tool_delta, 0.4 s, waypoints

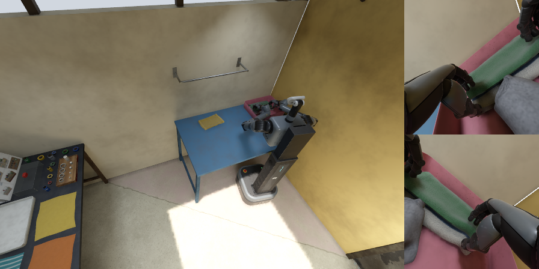R 933 1406 1731, -9 97 24, -39 -25 88, 46, tips 17 16 124, 26 78 125, 6 78 125, -15 78 121. L 739 1411 1656, -7 97 25, 30 26 -92, 45, tips 17 -15 124, 26 -78 124, 6 -77 124, -15 -78 121. Base. Camera 1469, 3 75 66, 100 -5 0

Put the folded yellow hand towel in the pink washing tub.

R523543445494500500501t500499500i500501500m500501500r500500500 L475457444506500501501t500500500i500499500m500500501r500500500 B500500500
